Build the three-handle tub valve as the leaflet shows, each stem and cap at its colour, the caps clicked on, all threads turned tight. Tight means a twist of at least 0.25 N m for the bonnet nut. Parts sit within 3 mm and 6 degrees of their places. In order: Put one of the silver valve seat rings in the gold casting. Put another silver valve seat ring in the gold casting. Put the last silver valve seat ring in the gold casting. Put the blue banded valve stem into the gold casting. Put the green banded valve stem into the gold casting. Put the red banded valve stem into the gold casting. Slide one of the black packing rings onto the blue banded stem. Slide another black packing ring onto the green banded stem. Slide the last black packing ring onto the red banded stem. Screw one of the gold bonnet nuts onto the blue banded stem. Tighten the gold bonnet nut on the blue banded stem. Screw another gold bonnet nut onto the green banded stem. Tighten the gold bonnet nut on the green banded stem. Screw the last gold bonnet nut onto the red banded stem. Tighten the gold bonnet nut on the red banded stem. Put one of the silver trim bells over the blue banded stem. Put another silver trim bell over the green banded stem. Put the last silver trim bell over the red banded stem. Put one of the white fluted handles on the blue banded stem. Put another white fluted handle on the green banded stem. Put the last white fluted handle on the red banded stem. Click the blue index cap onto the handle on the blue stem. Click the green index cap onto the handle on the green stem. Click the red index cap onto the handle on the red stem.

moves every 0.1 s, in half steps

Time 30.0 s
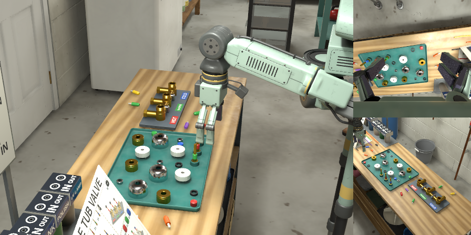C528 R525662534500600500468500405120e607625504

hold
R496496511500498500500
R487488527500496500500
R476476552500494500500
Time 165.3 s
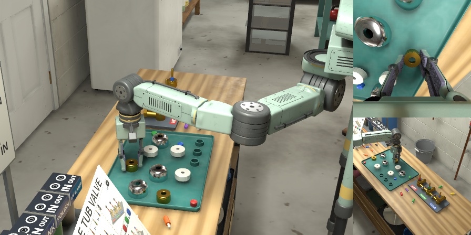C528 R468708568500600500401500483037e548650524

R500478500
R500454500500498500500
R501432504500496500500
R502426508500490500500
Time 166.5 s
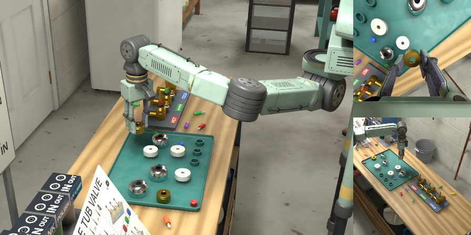C528 R472685585499600500419500441037e544636531

R513478556500464500500
R514478558500462500500e487474527
R514478558502462500500
R513478556500462500500
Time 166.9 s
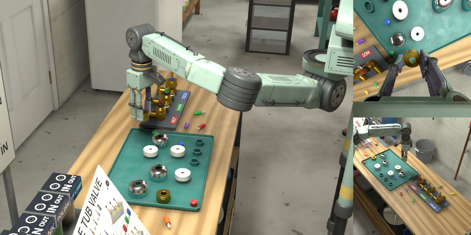C528 R475681597500600500438500422037e541632537

R513480556500462500500
R515480556500462500500
R516482560502462500500e486478533
R514484558502464500500e487476535
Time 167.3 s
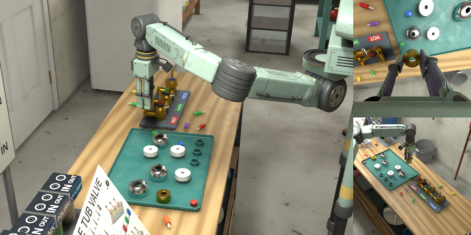C528 R478677609500600500462499408037e538628543

R514486558502464500500e487478535
R514488558500462500500
R514490560500462500500
R515490562500462500500
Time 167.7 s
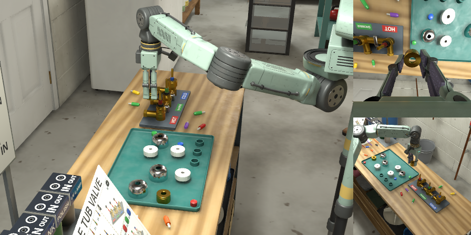C528 R482674623500600500492500400037e535624551

R514492560502462500500
R514494560502462500500
R514498560500462500500e482508540
R515500562500462500500
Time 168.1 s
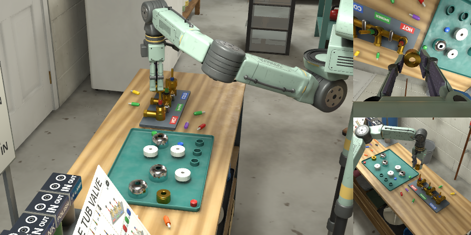C528 R484673634500600500516500401037e532623559

R515502562500462500500
R514498560500462502500
R516500560500462502500
R514500558502464500500
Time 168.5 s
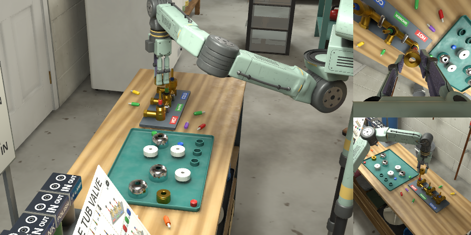C528 R488673648500600500545500411037e529622569

R515500562502462500500e485510548
R515500562500462500500e486514550
R514502560500468500500e490506551
R514502560500474500500
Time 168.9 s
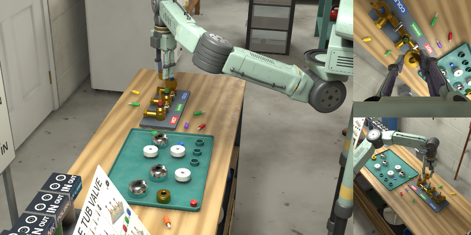C528 R491673662500600500567500426037e526624579

R511506547500486502500
R508510531
R503508516
hold
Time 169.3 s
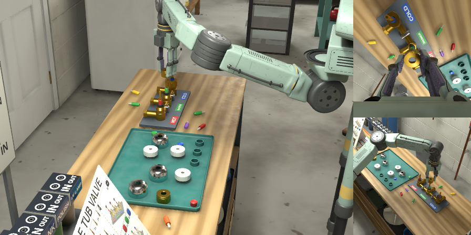C528 R493675669499600500572500430037e526625585

hold
hold
hold
hold
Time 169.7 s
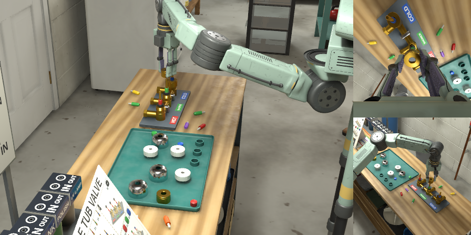C528 R493675669499600500571501430037e526625585

R502516500
R502532498500498498500
R502546498
R502552500e494518493
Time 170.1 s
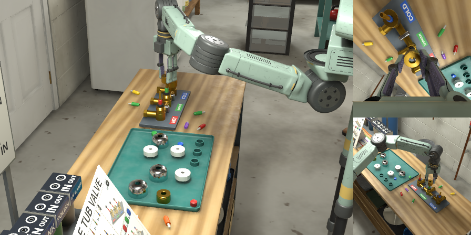C528 R493681669500600500572500431037e525628585

R500552500
R500550500
R500544500
R500534500
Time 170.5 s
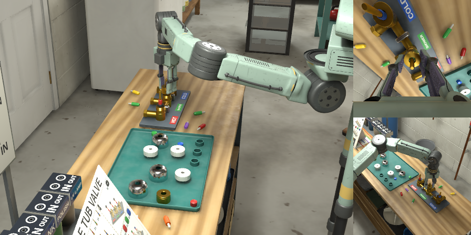C528 R493691669500600500572500431037e523632584

R500522500
R500514500
R500506500
hold
hold
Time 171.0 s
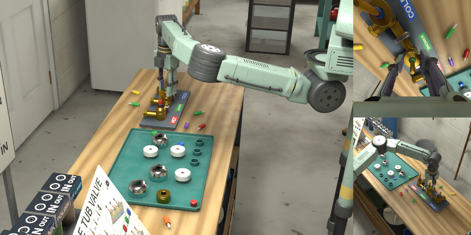C528 R493694669500600500572500431037e523634584

R502504500500546500500e500504498
R502504500500590500500
R502504500500608500500e497514496
R502504498500610500500
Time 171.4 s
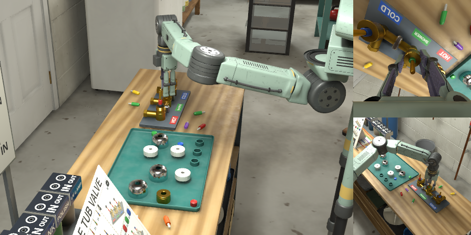C528 R493695669500600500530500405037e523636584

R502504498500614500500e497516495
R502504498500610500500
R502504498500614500500e497514496
R502504498500612500500
